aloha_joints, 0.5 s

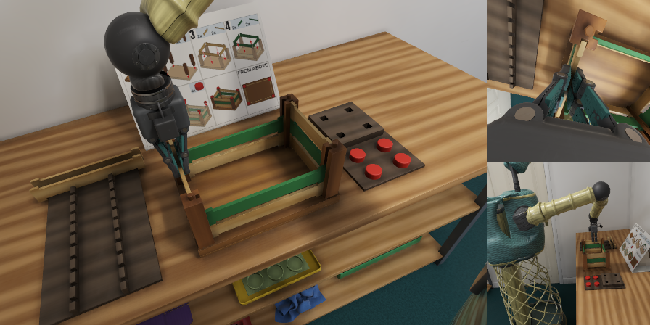R joints 108 18 54 109 99 57 -83, 647 40 951, 0 0 -100, -26 -97 0, 6. Torso joints 754. Base. Camera 213 162 1361, 60 -37 -71, -60 -79 -9
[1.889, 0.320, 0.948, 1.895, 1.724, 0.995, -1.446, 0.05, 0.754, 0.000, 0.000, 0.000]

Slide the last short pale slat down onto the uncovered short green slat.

[1.888, 0.320, 0.947, 1.896, 1.722, 0.993, -1.445, 0.14, 0.754, 0.000, 0.000, 0.000]
